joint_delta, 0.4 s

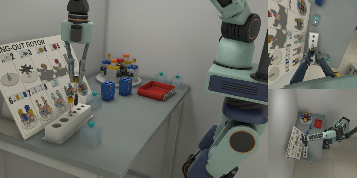R joints -64 53 -47 78 40 66 76, 505 353 174, 1 0 -100, -90 -44 -1, 15. Torso joints 398. Base. Camera -4 1139 468, 33 -88 -33, -92 -38 9

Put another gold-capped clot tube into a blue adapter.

R569456478565492493415495 T501 B500500500
